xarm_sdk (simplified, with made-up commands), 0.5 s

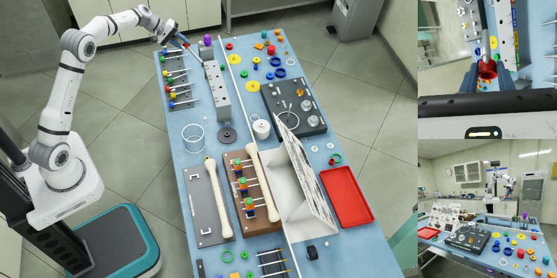R 753 241 320, 60 -46 -66, -60 29 -74, 30. Base. Camera 232 -961 1466, 25 51 -82, 86 -51 -5
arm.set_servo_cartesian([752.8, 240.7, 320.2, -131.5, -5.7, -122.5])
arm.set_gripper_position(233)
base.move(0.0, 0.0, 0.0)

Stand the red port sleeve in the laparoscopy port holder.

arm.set_servo_cartesian([766.0, 187.0, 314.6, -137.5, 10.0, -137.4])
arm.set_gripper_position(9)
